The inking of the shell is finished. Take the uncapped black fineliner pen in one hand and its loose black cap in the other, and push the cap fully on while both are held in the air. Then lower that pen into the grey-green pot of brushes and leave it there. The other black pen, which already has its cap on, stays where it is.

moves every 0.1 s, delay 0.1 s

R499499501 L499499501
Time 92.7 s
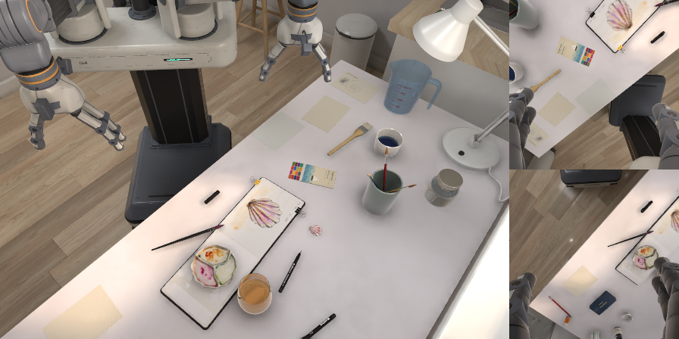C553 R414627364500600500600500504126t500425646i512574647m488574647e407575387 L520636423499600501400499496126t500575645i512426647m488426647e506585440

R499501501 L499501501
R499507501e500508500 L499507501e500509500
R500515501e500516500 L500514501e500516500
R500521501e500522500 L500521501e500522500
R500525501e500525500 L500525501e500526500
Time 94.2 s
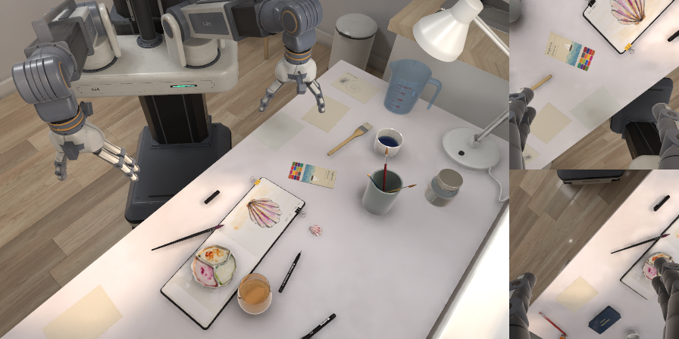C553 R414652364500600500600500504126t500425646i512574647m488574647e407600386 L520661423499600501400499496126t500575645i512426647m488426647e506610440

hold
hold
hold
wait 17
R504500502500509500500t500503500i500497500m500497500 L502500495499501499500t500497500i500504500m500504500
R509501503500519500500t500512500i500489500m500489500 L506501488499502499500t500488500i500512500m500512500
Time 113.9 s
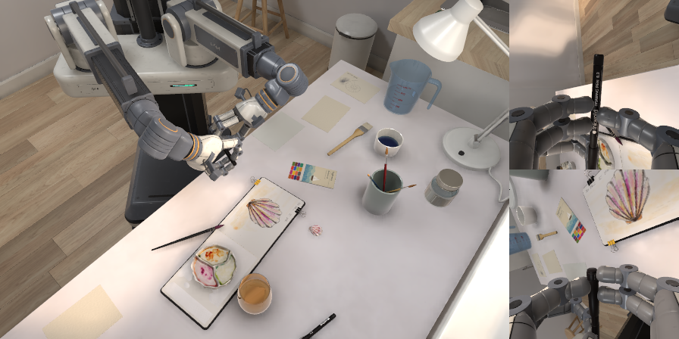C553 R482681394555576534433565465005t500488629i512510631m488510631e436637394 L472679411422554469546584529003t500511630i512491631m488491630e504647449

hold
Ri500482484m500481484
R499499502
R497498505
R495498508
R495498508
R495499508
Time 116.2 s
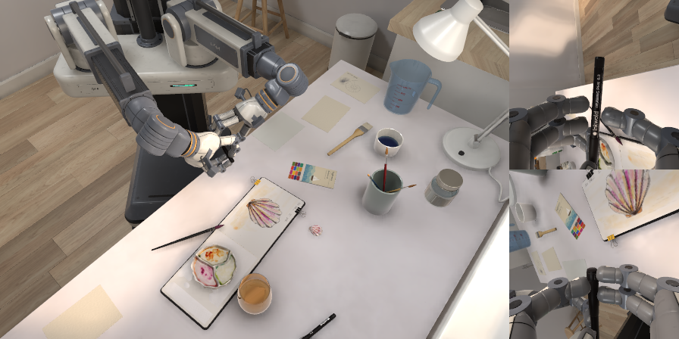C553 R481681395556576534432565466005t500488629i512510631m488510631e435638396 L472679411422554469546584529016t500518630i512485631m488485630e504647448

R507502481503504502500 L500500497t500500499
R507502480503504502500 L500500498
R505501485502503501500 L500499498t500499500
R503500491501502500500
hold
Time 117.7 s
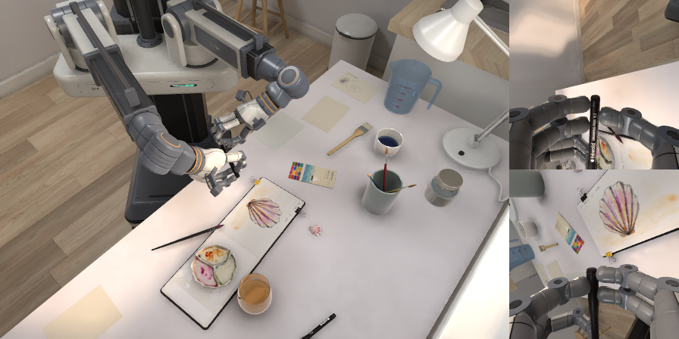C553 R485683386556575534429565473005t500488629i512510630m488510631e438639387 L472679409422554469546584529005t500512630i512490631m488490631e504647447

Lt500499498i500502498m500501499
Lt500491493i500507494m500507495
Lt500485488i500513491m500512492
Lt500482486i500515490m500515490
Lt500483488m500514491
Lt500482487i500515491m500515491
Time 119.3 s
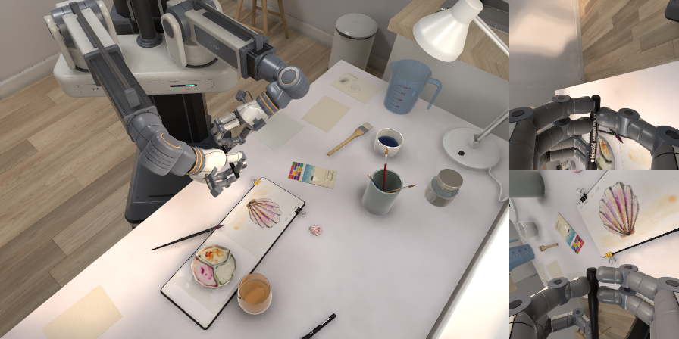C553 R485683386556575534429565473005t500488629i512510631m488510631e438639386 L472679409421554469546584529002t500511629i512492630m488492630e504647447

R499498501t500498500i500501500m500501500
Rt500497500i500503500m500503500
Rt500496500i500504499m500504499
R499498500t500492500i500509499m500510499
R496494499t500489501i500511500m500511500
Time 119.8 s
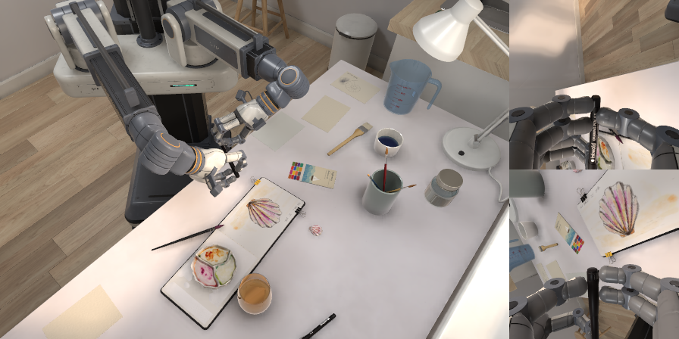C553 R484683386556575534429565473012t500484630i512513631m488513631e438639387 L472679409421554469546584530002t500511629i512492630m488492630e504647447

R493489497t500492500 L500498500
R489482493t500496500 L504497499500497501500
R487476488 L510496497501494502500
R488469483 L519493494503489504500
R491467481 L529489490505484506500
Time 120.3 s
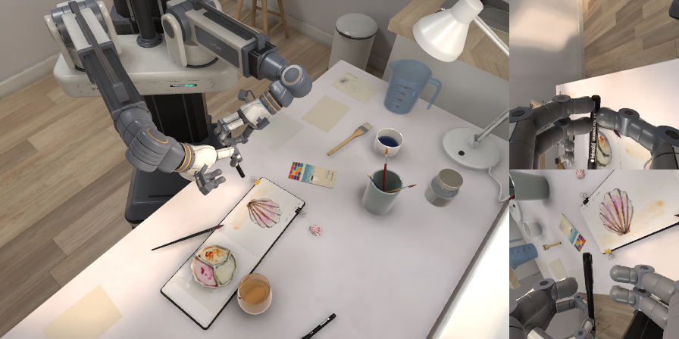C553 R480674381556575534429565473031t500475630i512523631m488523631e435633383 L476678408422552465542584533002t500511629i512492630m488492630e506647448

R493472484 L542486488506478509500
R496484492 L547485487506475511500
L531490492504483508500
L510496498
Lt500483488m500516490
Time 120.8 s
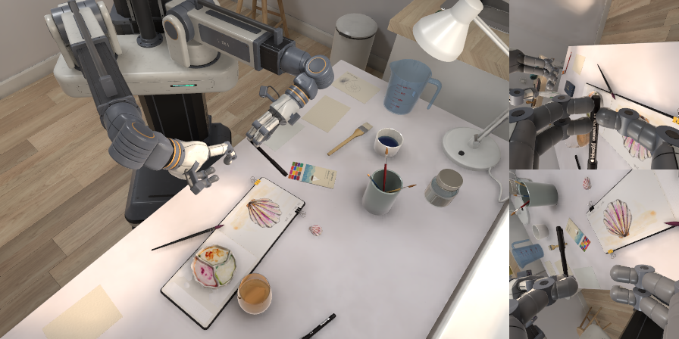C553 R478665376556575534429565473031t500475630i512524631m488523631e433624377 L494673401430546445515584552002t500511629i512492630m488492630e518646452

hold
L500498500500499500500
L507496499501495502500
L517493498503489506500
L529489496504483511500
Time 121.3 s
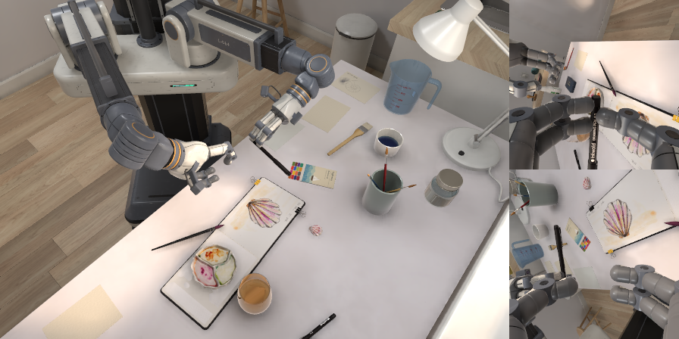C553 R478665376556575534429565473031t500475630i512524631m488523631e433624377 L498671401433544440507584554002t500511629i512492630m488492630e520646453

L539486494505478515500
L547484493506474518500
L552483493505473520500
L555483493503473522500
L556485493502474523500
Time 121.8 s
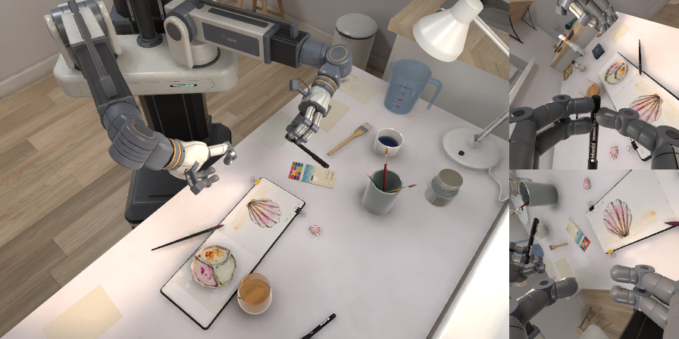C553 R478665376556575534429565473031t500475630i512524631m488523631e433624377 L521664396451533420460573555002t500511629i512492630m488492630e529645458

L555487494501475523500
L555488494500476523500
L556490494499477524500
L556492494497478523500
L552494495496480521500
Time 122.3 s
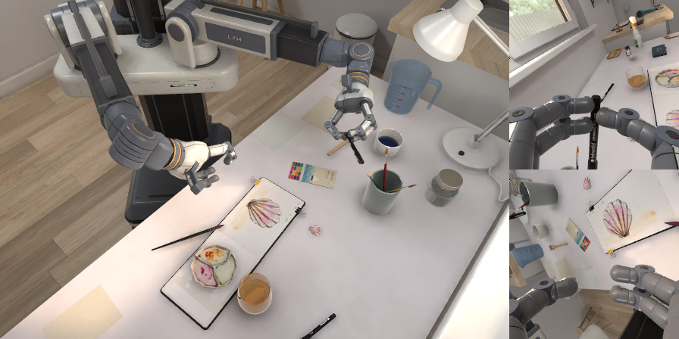C553 R478665376556575534429565473031t500475630i512524631m488523631e433624377 L553658392479519404414542527002t500511629i512492630m488492630e543647462

L546496496496483519500
L536499496497487516500
L527499497498490512500
L518499498498493508500
L510499499498496505500m500516489
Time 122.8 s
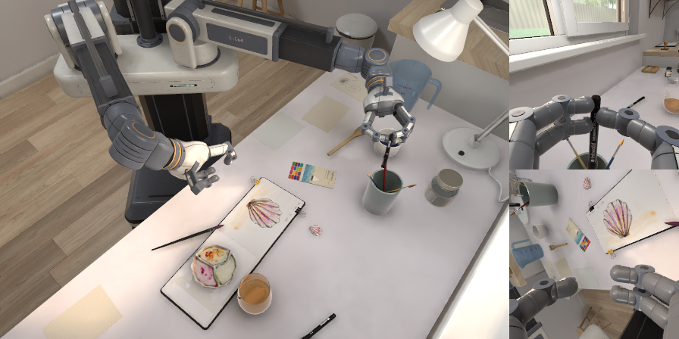C553 R478665376556575534429565473031t500475630i512524631m488523631e433624377 L576657389500510401401514502002t500511629i512492630m488492630e553651461

L504499500499498502500
hold
hold
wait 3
L498497500
hold
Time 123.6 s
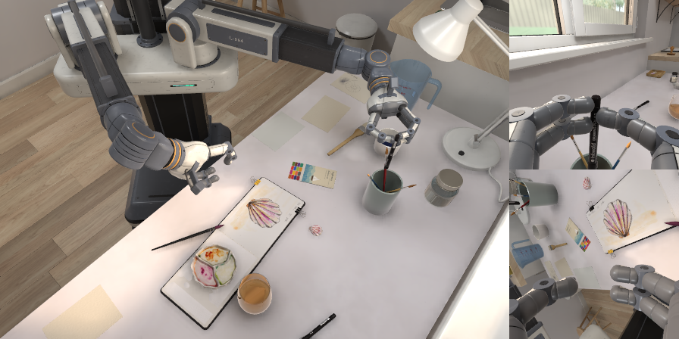C553 R478665376556575534429565473031t500475630i512524631m488523631e433624377 L577657389501510400401512500002t500511629i512492630m488492630e554651461

hold
hold
L496500499501501499500
L493502497
L494505497501501499500
L496510499
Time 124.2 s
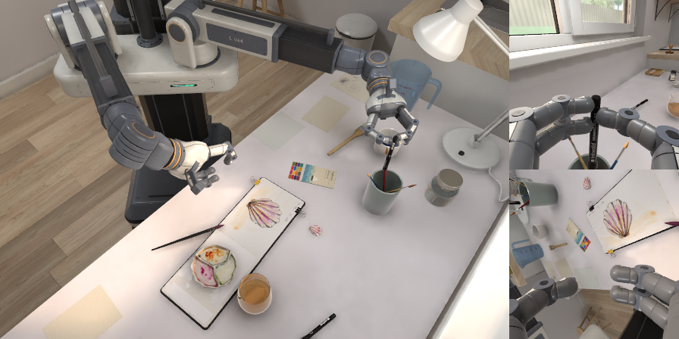C553 R478665376556575534429565473031t500475630i512524631m488523631e433624377 L575658388501511401401513501002t500511629i512492630m488492630e553651460

L498517500500501500500
L499522500
L500525501
L499526501
L499526501
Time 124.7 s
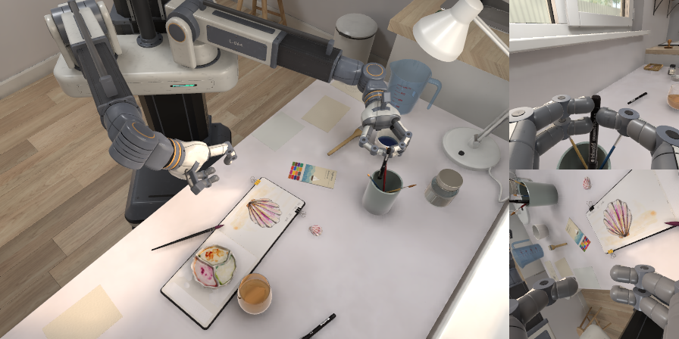C553 R478665376556575534429565473031t500475630i512524631m488523631e433624377 L575668387499511401401513502002t500511629i512492630m488492630e553660459

L499526501
L499526501i500515491m500516488
L499524501
L499518500
L499512500
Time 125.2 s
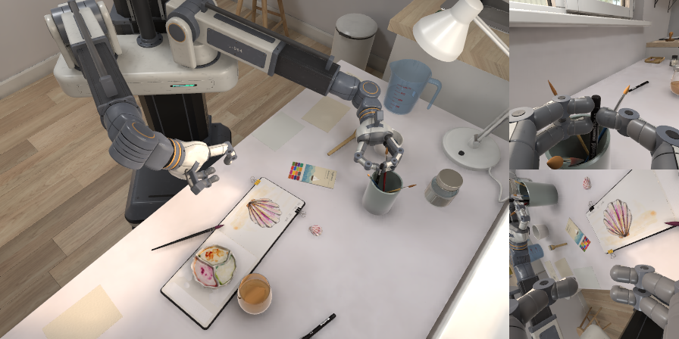C553 R478665376556575534429565473031t500475630i512524631m488523631e433624377 L575685387500511401401513502002t500511629i512492630m488492630e553674459

L499507501
L499505501
hold
hold
hold
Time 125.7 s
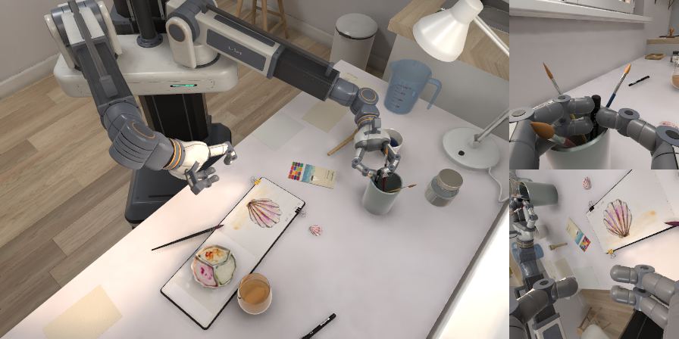C553 R478665376556575534429565473031t500475630i512524631m488523631e433624377 L575688387500511401401513502002t500511629i512492630m488492630e553676459

L499499501t500491495i500508496m500509494
Lt500499500i500501500m500501500
Lt500502500i500499500m500499500
Lt500503500i500497500m500497500
L499497500t500504499i500496499m500496500
L499495500t500508500i500491499m500491500
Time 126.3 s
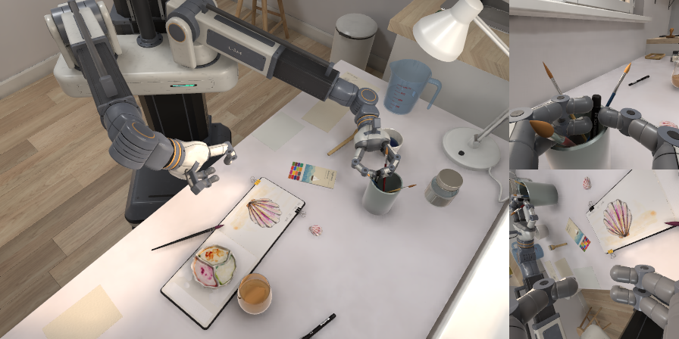C553 R478665376556575534429565473031t500475630i512524631m488523631e433624377 L575689387500511401401513502006t500513630i512490631m488490630e553676459

L499492501t500507500i500491500m500491500
L499488501
L499481503
L499475505
L499471513
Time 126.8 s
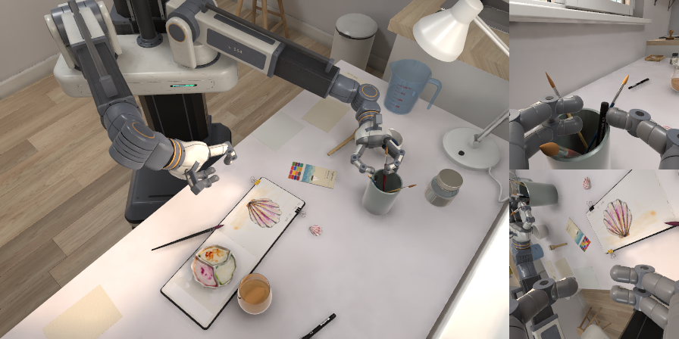C553 R478665376556575534429565473031t500475630i512524631m488523631e433624377 L575682388499511401401513502023t500521629i512481631m488481630e553670460

L499471520
L499476524
L499485524
L499491520
L500495514
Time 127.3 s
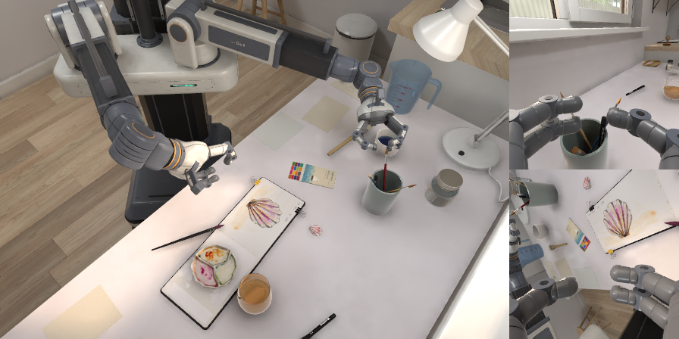C553 R478665376556575534429565473031t500475630i512524631m488523631e433624377 L575672397500511401401513502023t500521629i512481631m488481630e552662468

L499497507
L499498502
hold
hold
hold
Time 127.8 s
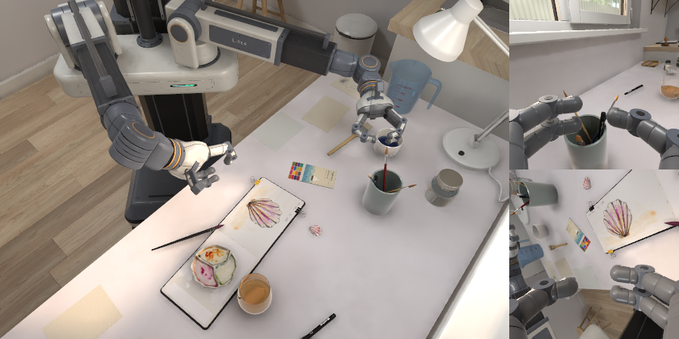C553 R478665376556575534429565473031t500475630i512524631m488523631e433624377 L575671401500511401401513502023t500521629i512481631m488481630e552662471

hold
hold
hold
hold
hold
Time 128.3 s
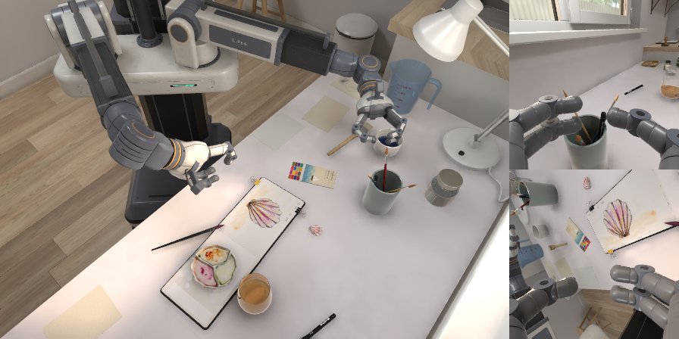C553 R478665376556575534429565473031t500475630i512524631m488523631e433624377 L575671401500511401401513502023t500521629i512481631m488481630e552662471

done
